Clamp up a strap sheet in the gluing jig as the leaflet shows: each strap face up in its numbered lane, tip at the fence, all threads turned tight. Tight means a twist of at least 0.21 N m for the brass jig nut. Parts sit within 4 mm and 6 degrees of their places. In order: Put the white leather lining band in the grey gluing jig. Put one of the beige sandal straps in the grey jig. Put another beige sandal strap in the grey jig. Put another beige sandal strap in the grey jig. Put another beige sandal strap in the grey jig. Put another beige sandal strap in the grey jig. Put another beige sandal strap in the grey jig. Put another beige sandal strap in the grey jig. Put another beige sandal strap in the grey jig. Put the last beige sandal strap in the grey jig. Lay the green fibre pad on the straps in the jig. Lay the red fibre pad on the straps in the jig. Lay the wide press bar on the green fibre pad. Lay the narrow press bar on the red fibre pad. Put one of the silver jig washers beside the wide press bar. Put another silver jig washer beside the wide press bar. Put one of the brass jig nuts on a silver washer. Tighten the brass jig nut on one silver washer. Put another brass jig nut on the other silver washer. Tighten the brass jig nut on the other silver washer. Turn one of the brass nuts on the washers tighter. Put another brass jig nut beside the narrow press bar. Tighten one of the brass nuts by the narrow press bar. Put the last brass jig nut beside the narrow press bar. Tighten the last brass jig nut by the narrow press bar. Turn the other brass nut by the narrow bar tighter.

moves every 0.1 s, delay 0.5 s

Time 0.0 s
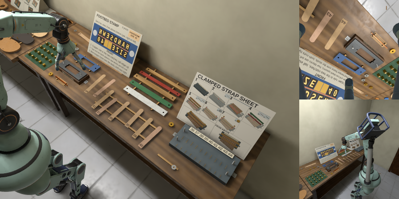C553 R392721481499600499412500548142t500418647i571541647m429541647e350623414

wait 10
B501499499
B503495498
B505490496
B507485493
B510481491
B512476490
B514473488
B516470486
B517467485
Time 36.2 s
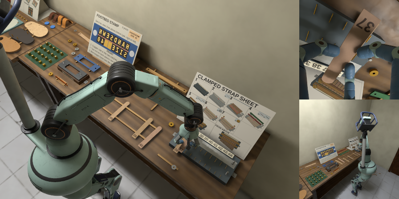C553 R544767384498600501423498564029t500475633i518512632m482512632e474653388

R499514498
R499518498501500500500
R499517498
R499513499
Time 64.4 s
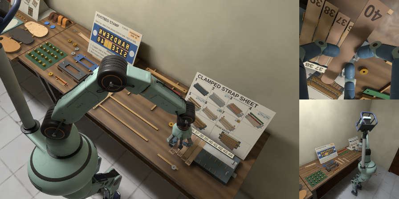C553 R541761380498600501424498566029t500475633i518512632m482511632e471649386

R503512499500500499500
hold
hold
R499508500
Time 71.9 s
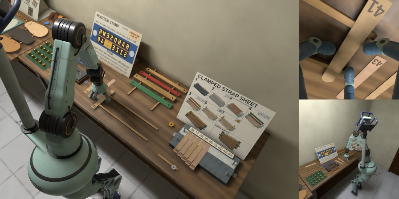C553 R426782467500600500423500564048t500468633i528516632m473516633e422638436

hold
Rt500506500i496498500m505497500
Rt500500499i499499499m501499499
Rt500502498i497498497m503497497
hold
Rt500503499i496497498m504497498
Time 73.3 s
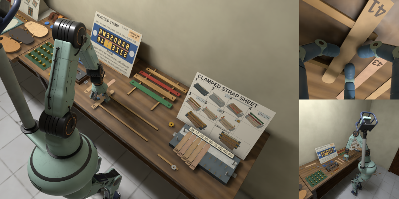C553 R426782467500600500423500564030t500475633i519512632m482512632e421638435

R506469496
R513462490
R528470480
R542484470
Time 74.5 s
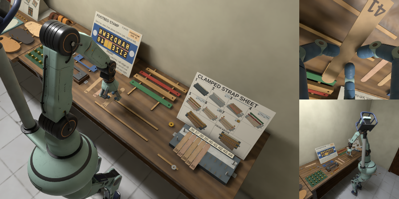C553 R450761449499600501423499564029t500475633i518511632m482511632e424625409

R549501464
R549501464
R549501464
R550501464
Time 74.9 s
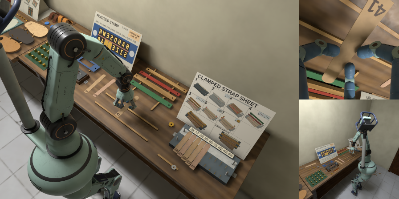C553 R472761434499600501423498564029t500475633i518511632m482511632e432627406

R549501465
R549501465
R549501464
R549501464
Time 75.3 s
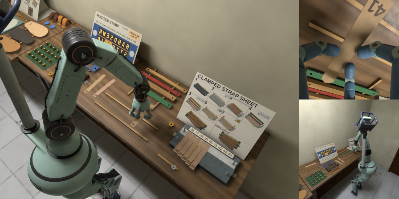C553 R493761418499600501423498564029t500475633i518511632m482511632e443630402

R549501464
R549500465
R548500465
R548501465
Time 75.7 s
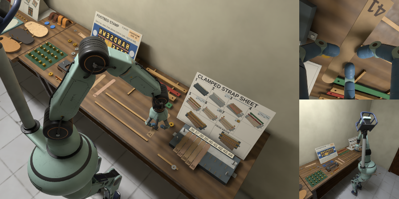C553 R514761403499600501423498564029t500475633i518511632m482511632e456637396

R548501465500500500500
R548501466
R545505468
R540511471
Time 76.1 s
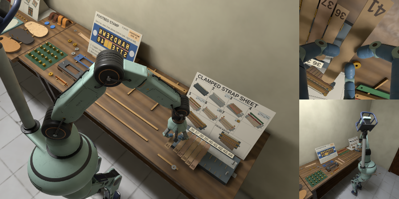C553 R536761388499600501423498564029t500475633i518511632m482511632e469647389

R524516482
R510518493
R502512500
hold
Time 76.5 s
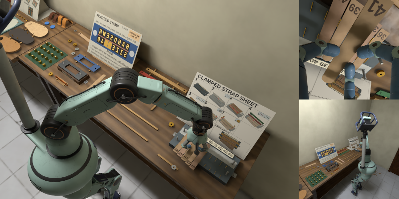C553 R557761372498600501423497564029t500475633i518511632m482511632e481663380

hold
hold
R500507499
R499514499500500499500
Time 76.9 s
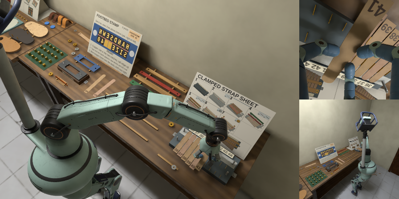C553 R566768366498600501423497564029t500475633i518511632m482511632e487673376

R499518499
R499517499
R500514499500501500500
R500509500
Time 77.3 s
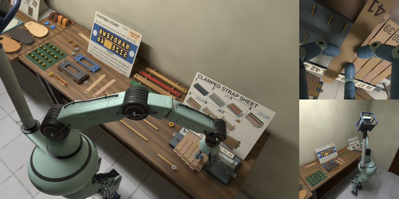C553 R566769366499600501423498564029t500475633i518511632m482511632e487674376

R501504502
R503501504
R503500504
R502500502
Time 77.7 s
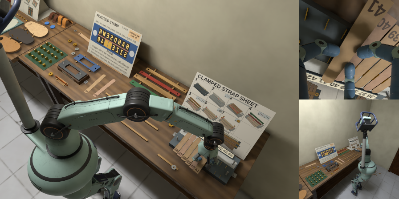C553 R565776365499600501423499564029t500475633i518511632m482511632e488676376

R501500501
hold
hold
Rt500503498i500499499m499499499
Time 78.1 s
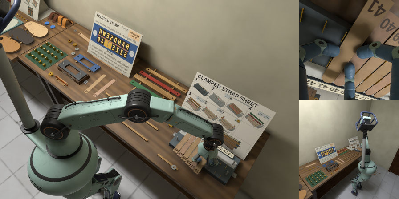C553 R566778366499600501424499565029t500475633i518511632m483511632e488678377

Rt500499499i503501500m495501500
Rt500495499i508504501m491504501
Rt500493500i509504502m490504502
Ri507504501m492504501
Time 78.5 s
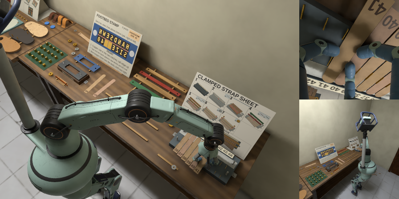C553 R566778367499600501424499565028t500475633i518511632m484511632e488678377

hold
Rm498501500
hold
hold
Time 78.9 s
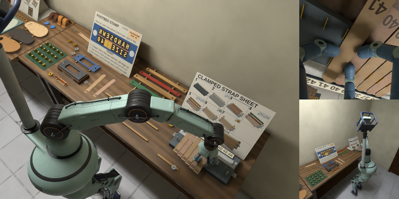C553 R566778367499600501424499565036t500472632i522513632m478513632e488678377

R500496500
R500492500
R500490500
R500489500
R500485500
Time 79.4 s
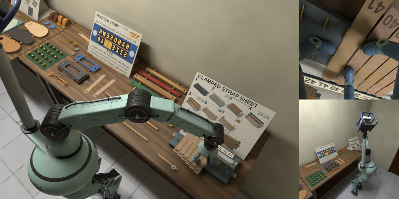C553 R566778367499600501424499565048t500468633i527516633m473516633e488678377

R500479500
R500469500
R500463500
R500468500
